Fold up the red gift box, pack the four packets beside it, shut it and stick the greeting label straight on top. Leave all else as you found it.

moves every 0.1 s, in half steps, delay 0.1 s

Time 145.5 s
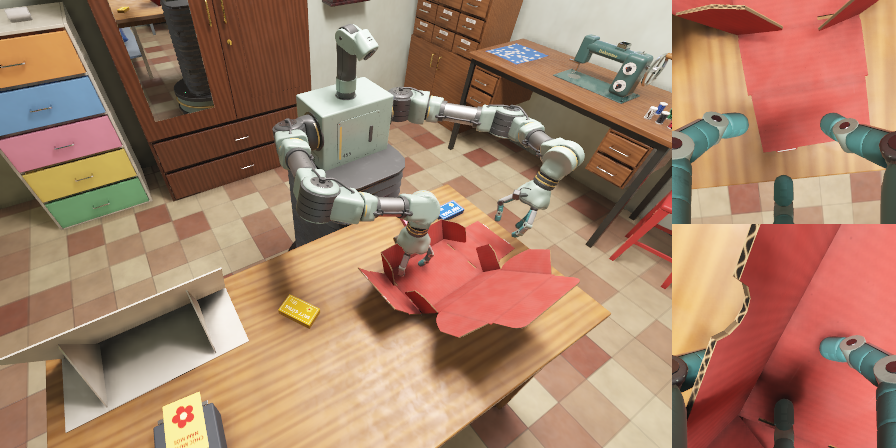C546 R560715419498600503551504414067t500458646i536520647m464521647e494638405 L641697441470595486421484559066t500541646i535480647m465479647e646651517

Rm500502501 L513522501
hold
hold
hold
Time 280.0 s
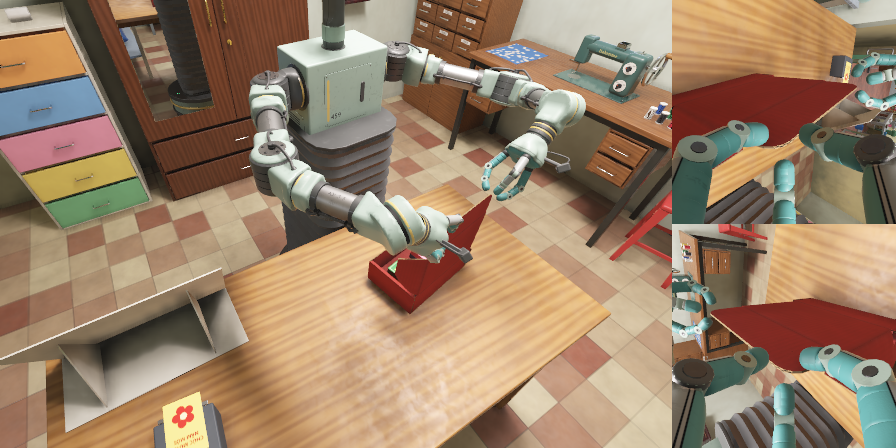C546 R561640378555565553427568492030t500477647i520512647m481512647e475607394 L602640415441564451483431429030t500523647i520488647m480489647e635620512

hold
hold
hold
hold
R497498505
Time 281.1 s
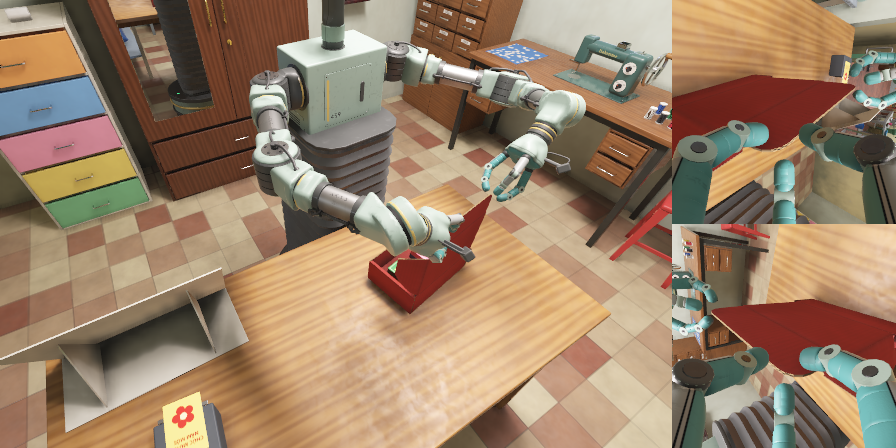C546 R562640378555564553428569491030t500477647i520512647m481512647e476607394 L602640415441564451483431430030t500523647i520488647m480489647e634620512

R539544542 L451548466
R543550545497498497500 L448552461497502497500
R535542537487486489500 L460540468485516487500
R522526526474474477500 L476524483467530475500
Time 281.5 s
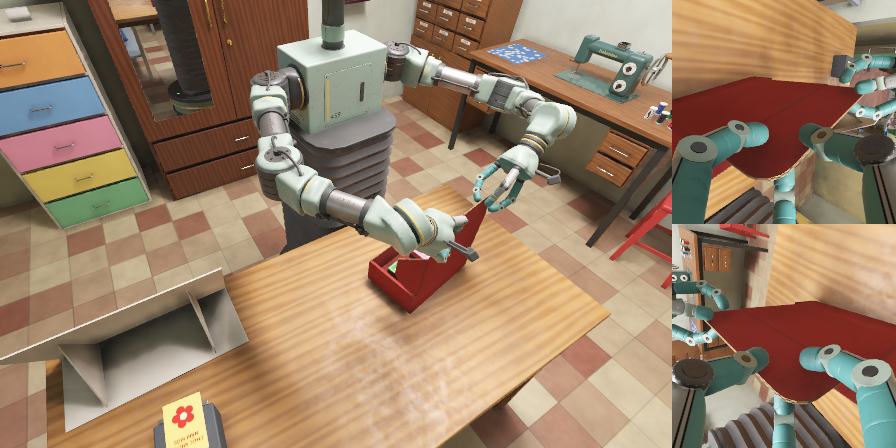C546 R567646383555564553428569491030t500477647i520512647m481512647e477611394 L596646410441564451482431430030t500523647i520488647m480489647e632624508

R508510515461462466500 L489508496455542465500
R500502508454456459500 L495502505447548459500
R490502511449456456500 L491502512443544456500
R485502516445462455500 L484506518438540455500
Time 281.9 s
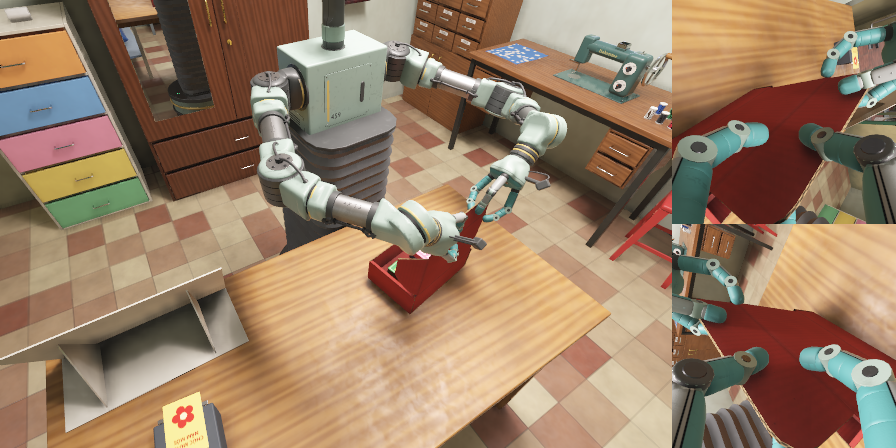C546 R570650386556565551444576466030t500477647i520512647m481512647e476614394 L593650407442564450458423451030t500523647i520488647m480489647e631626507

R479504523442468454500 L477508524436534455500
R476506528440474452500m501501499 L473512527436530453500
R476510528436480453500 L473516527439526448500
R475514526434486456500m504502499 L475522526440524444500t500498499m504498499
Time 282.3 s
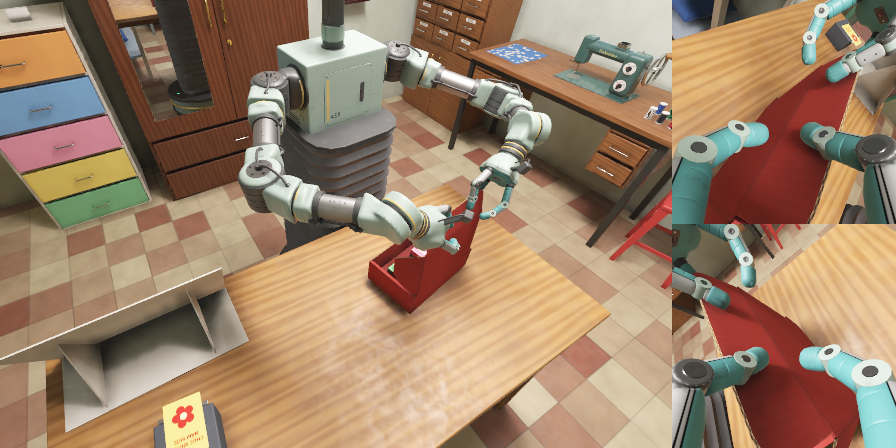C546 R567651389563564543474570434031t500477647i520512647m477510647e465618393 L591650410447559439431428490032t500524647i520489647m477490647e633631514

R477516526431490459500 L477526524443520441500
R477518526431494460500m505503499 L478526521443520439500m506497499
R479524525430496463500m505502499 L482528519444518437500t500499500
R481530525430498465500 L485532516446518435500m507496499
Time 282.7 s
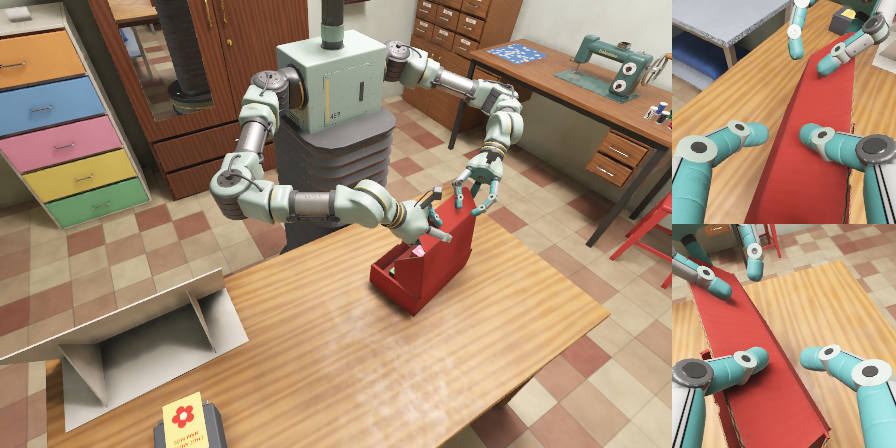C546 R564654393576560523493543410031t500477647i520512647m479511647e450624393 L587653413457553427413455520032t500523646i520489647m476491647e635635522

R484536520433502466500 L489536513450516436500m508496499
R488538519435504468500m504501499 L492536508455512437500m508496498
R493536514444506472500e469582526 L495532505460510444500t500498500m506497499
R494530512453506476500t500501500e480590529 L497526503468506452500
